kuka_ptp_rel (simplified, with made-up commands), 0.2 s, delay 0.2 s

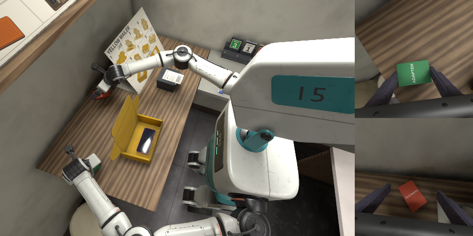R joints 92 28 -104 55 -110 53 51, 762 -288 66, 60 -14 -79, -21 -98 1, 124. L joints 87 20 -93 56 -90 67 -1, 666 126 22, 25 -18 -95, -59 -80 0, 84. Torso joints 340. Base. Camera 309 239 874, 0 -47 -88, -98 -16 9

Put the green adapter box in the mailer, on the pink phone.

R: PTP_REL {A1 0.03, A2 -0.02, A3 -0.01, A4 0.04, A5 -0.03, A6 0.04, A7 0.05}
L: PTP_REL {A1 2.18, A2 1.97, A3 1.38, A4 1.55, A5 3.10, A6 5.42, A7 -0.34}
L: GRIP(78.0)
